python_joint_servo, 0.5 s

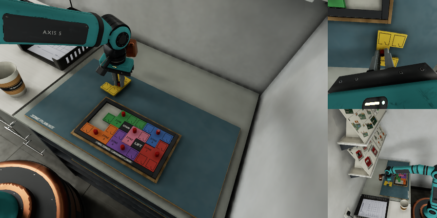R joints 3 6 109 0 64 -32, 687 -28 43, 0 0 -100, -50 87 0, 13. Camera 375 -462 614, 49 32 -81, 66 -74 11
arm.servo_j([0.044, 0.109, 1.909, 0.001, 1.121, -0.566])
arm.gripper.move(0.013)

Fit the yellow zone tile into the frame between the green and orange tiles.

arm.servo_j([0.065, 0.045, 1.906, 0.002, 1.188, 0.001])
arm.gripper.move(0.000)
